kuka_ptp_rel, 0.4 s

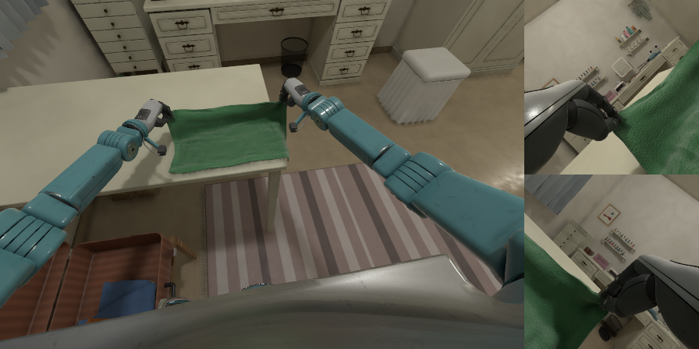R joints 47 21 -42 55 22 -8 19, 715 -191 894, 58 16 -80, 77 22 60, 0, tips 15 38 125, 21 50 126, 4 47 124. L joints 49 23 -50 51 37 -3 10, 710 202 877, 57 -18 -80, -76 25 -60, 0, tips 15 -51 120, 22 -54 124, 3 -52 123. Torso joints 350. Base. Head -10 58. Camera 121 -12 1391, 52 -9 -85, -17 -99 0

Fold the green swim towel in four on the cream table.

R: PTP_REL {A1 -6.49, A2 2.38, A3 4.73, A4 11.06, A5 -3.15, A6 -4.93, A7 0.21}
L: PTP_REL {A1 -5.38, A2 3.55, A3 4.05, A4 9.52, A5 -1.77, A6 -3.17, A7 -0.58}
